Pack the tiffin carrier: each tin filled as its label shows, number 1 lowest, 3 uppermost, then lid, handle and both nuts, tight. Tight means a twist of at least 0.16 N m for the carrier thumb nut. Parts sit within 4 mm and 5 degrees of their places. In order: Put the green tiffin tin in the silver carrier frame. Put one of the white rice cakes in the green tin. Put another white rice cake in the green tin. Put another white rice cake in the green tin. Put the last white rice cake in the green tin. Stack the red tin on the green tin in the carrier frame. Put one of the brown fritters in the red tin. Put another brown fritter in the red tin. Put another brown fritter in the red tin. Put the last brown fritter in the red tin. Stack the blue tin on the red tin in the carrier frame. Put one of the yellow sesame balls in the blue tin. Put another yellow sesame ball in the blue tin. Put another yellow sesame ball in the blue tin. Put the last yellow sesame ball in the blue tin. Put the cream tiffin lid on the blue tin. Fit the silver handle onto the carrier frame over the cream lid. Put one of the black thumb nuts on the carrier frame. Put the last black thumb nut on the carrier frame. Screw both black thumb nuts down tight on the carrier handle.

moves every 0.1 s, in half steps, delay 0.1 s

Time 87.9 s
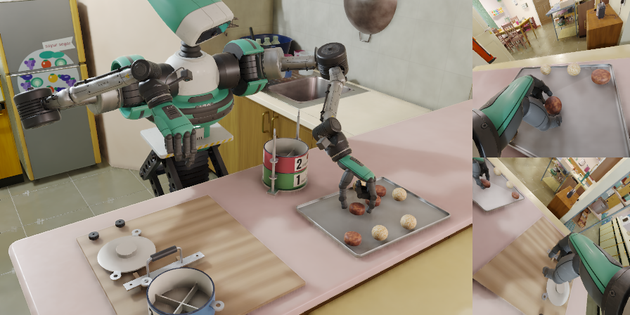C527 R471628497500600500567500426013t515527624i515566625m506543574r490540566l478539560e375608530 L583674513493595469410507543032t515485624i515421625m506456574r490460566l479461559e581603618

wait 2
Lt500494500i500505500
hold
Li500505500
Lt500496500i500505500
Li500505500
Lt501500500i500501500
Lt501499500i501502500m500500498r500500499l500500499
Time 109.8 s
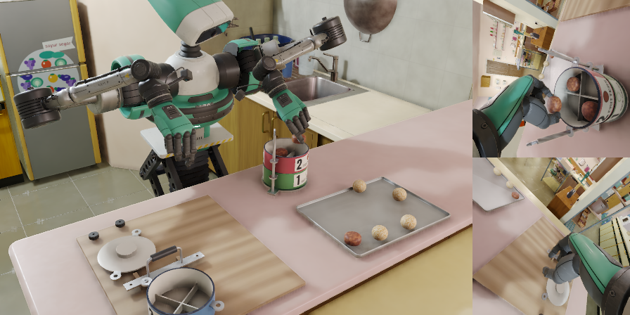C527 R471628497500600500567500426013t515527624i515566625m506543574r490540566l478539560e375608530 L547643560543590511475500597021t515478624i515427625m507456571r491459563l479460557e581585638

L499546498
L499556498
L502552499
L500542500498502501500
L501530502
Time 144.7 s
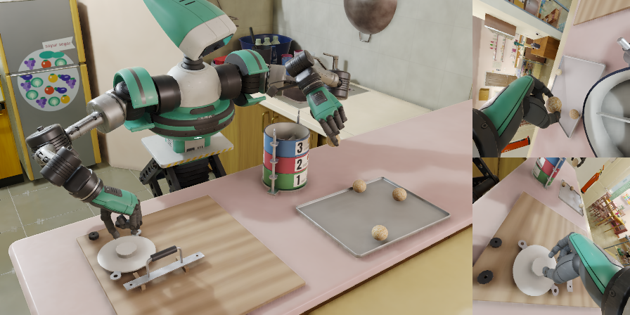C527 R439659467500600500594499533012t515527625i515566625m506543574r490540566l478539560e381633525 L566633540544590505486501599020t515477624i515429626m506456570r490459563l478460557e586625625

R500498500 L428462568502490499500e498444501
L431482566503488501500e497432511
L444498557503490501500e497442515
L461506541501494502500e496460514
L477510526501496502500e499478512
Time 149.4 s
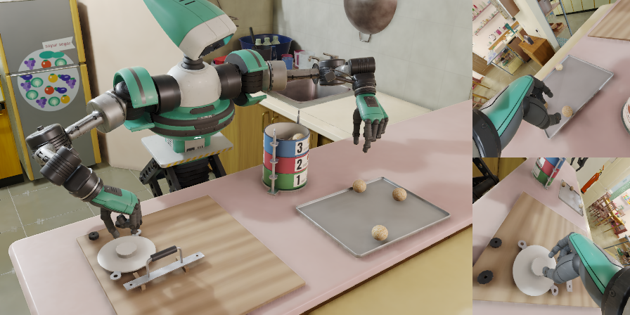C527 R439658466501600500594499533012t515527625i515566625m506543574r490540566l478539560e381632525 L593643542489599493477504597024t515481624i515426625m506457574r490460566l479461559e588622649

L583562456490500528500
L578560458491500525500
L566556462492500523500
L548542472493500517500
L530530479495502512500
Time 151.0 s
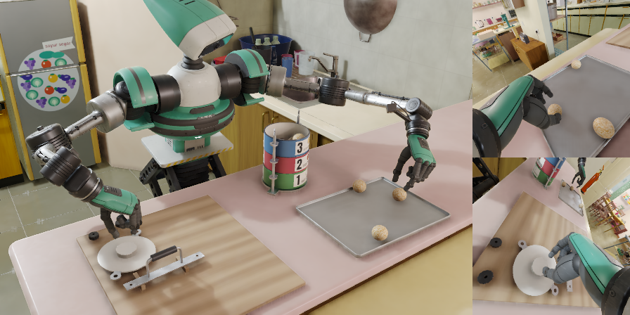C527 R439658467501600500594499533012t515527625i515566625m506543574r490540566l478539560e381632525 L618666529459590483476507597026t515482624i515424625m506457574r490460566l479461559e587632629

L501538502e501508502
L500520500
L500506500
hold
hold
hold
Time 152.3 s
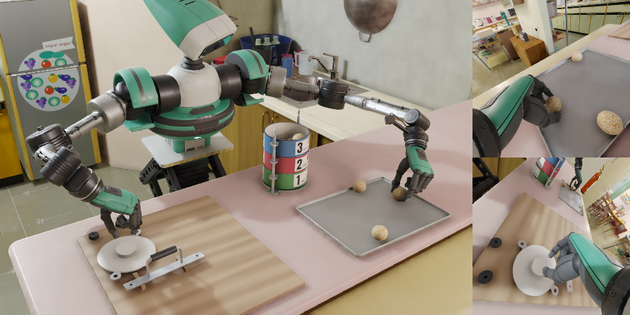C527 R439658467500600500594499533012t515527625i515566625m506543574r490540566l478539560e381633525 L618673529459590483476507597020t515478625i515428626m506457574r490460566l479461559e586634629

L491458505m500500497l500500498
L473436510
L449430519r499499498
L432428525
L426428526
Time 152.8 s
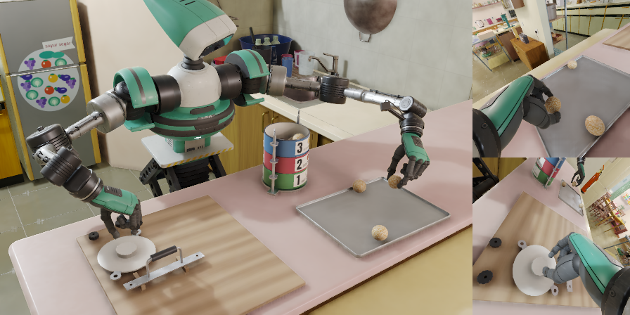C527 R439658466500600500594499533012t515527625i515566625m506543574r490540566l478539560e381633525 L612661531460590483476507597021t515478624i515428625m506457571r490460564l479461557e588631636

L426430526
L425432525
L420436525e500476534
L417440524e499478528
L415444523e498482526
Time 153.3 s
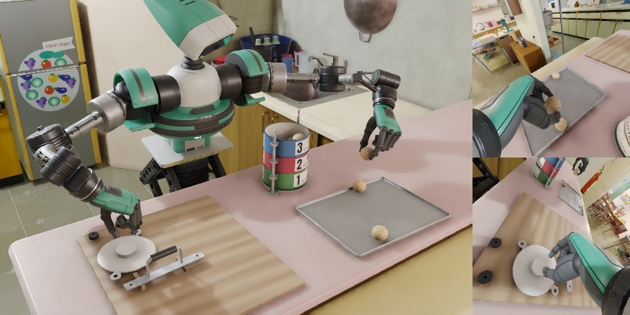C527 R439658466500600500594499533012t515527625i515566625m506543574r490540566l478539560e381633525 L589641538460590483476507597021t515478624i515428625m506457571r490459563l479461557e588624650

L409450521
L406458519
L406464519
L403472523
L401480528
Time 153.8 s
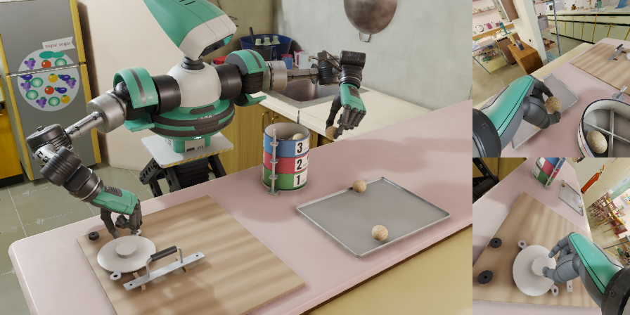C527 R439658466500600500594499533012t515527625i515566625m506543574r490540566l478539560e381633525 L567630543459590483476507597021t515478624i515428625m506457571r490459563l479461557e588621653

L401490531
L402498532
L409502533500502500500
L420504529e499490498
L439504521e499486498
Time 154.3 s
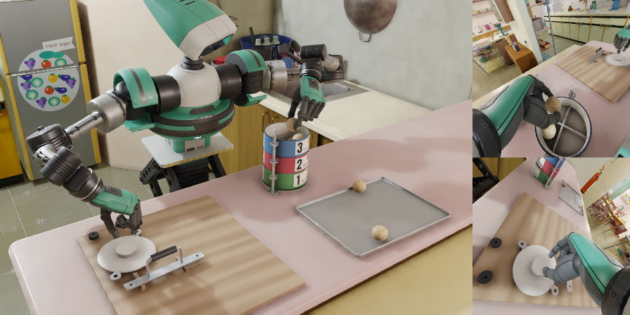C527 R439658467500600500594499533012t515527625i515566625m506543574r490540566l478539560e381633525 L541628552459590483476508597021t515478624i515428625m506457571r490459563l479461557e588620655

L458502516e500494496
L476500511e501500497
L491502505e499498498
Le499498498
hold
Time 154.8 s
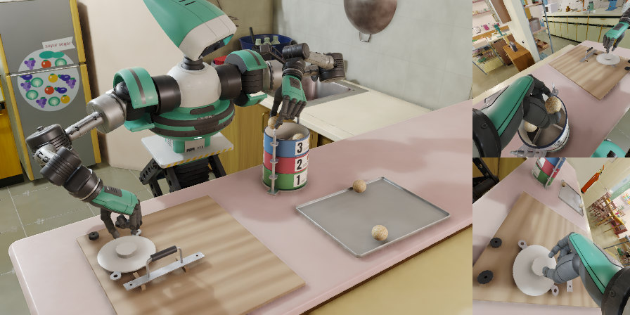C527 R439658466501600500594499533012t515527625i515566625m506543574r490540566l478539560e381633525 L530629555459590484477507597021t515478624i515428625m506457571r490459563l479461557e588618655

hold
hold
hold
L498522501
L498544501500498500500
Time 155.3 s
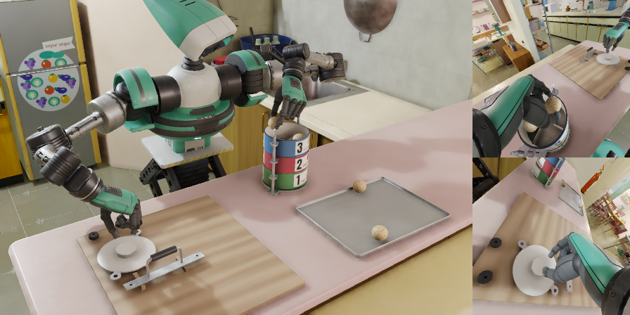C527 R439658467501600500594499533012t515527625i515566625m506543574r490540566l478539560e381633525 L530629555459590484477507597021t515478624i515428625m506457571r490459563l479461557e588619655

L500554500
L500552500
L498542501
L498530501
L500516500
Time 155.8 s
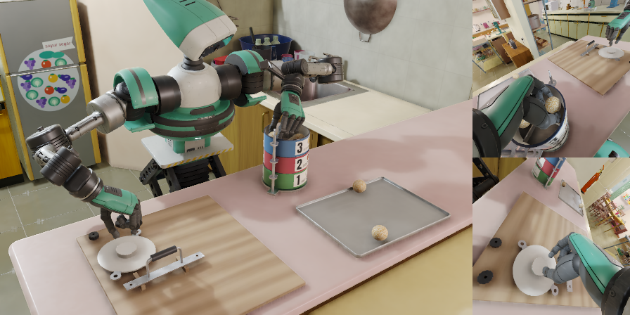C527 R439658467500600500594499533012t515527625i515566625m506543574r490540566l478539560e381633525 L530641555459590483476507597021t515478624i515428625m506457571r490459563l479461557e587622658

hold
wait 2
Lt500499500i500501500
Lt501500500i500501500
Lt500501500i500499500
Lt500502500i500498500
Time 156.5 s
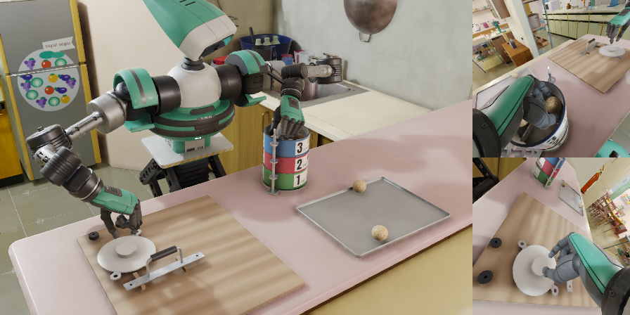C527 R439658467500600500594499533012t515527625i515566625m506543574r490540566l478539560e381633525 L530643555459590483476507597021t515478624i515428625m506457571r490459563l479461557e587622658

Lt500503500i500497500
hold
Lt500502500m500500501r500500502l500500501
Li500499500
L501484502
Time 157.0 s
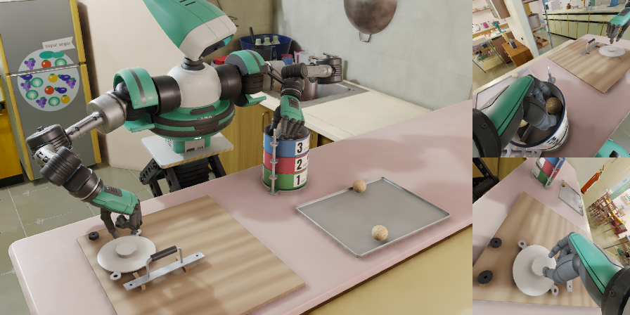C527 R439658466501600500594499533012t515527625i515566625m506543574r490540566l478539560e381633525 L530643555459590483476507597025t516481624i515425625m506457571r490459563l478461558e587622658

L501452502t499502500m500500501
L509436486500498500500
L528442463500492500500m500500502r500500501l501500501
L547458439500488500500e504484448
L561474424500486500500i500499500
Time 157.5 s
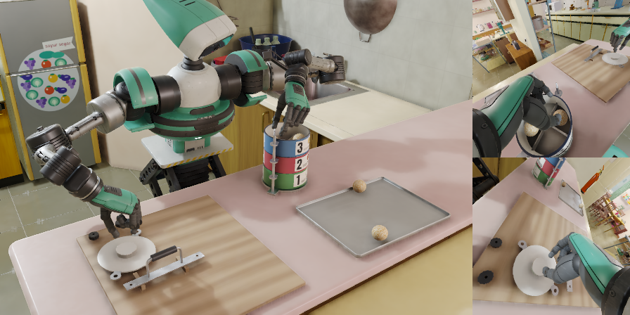C527 R439658467500600500594500533012t515527625i515566625m506543574r490540566l478539560e381633525 L536630548460590481471507596027t515483624i515424625m506457574r490459565l479461559e588619650

L566490419500484500500
L566502417500484500500r500500501
L566512417499484498500
L568524420499482498500
L568534423499482498500e496506459
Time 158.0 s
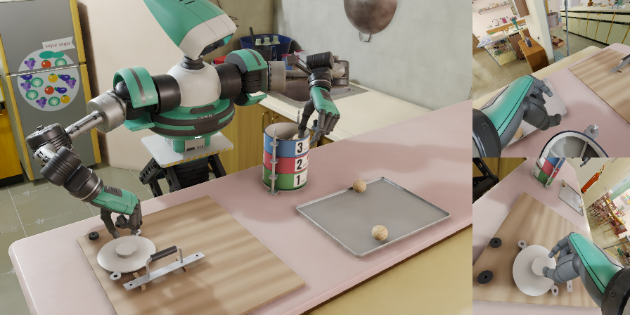C527 R439658466500600500594500533012t515527625i515566625m506543574r490540566l478539560e381632525 L552630528462590477460506591028t515483624i515424625m506457574r490459566l479461559e588619638

L566544428497482499500
L565550431497482499500
L565554431499482498500
L564556429499482498500
L562556430499484498500
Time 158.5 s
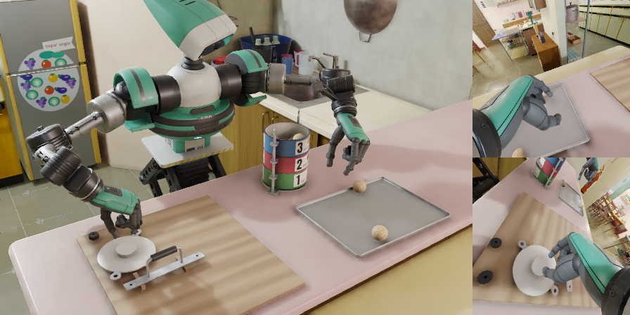C527 R439658467500600500594500533012t515527625i515566625m506543574r490540566l478539560e381633525 L571644506467590471444506583028t515483624i515424625m506457574r490459566l479461559e586624623

L562556430499484498500e481512449
L562556430497482499500e477510444
L558552435497484499500
L551548443499486498500
L542540455499488498500
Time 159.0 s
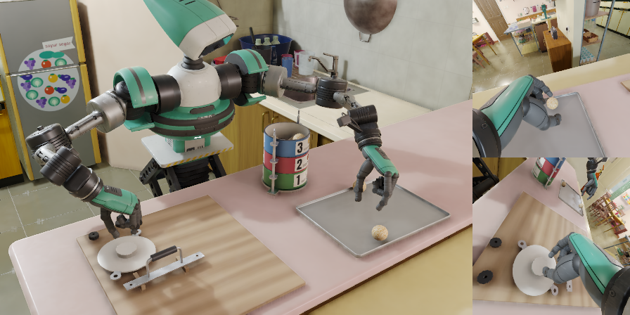C527 R439658466500600500594500533012t515527625i515566625m506543574r490540566l478539560e381632525 L586657490471590467435506576028t515483624i515424625m506457574r490459566l479461559e581626611

L529526469499492498500
L516514483499494498500
L506506494
hold
hold
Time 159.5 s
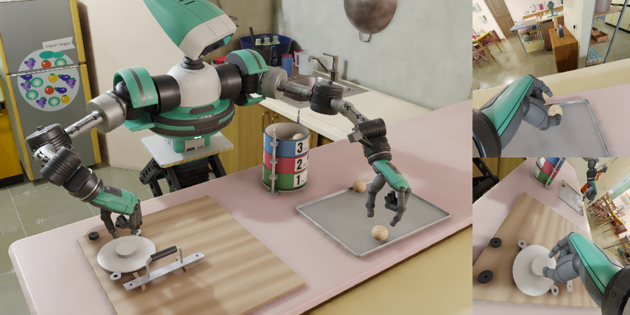C527 R439658466500600500594500533012t515527625i515566625m506543574r490540566l478539560e381632525 L591662484473590466430507572028t515483624i515424625m506457574r490459566l479461559e576628602

hold
hold
L501526502t500501500i500499500
L501550502
L501552502
L500538500
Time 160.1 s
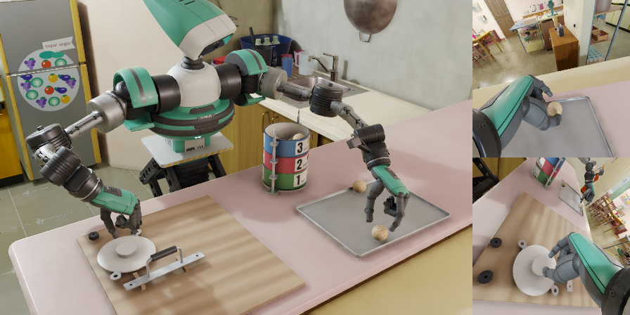C527 R439658467501600500594499533012t515527625i515566625m506543574r490540566l478539560e381632525 L591668484473590466430507572029t515483624i515423625m506457574r490459566l479461559e576631603

L500520500
hold
hold
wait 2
Lt500495500i500504500
hold
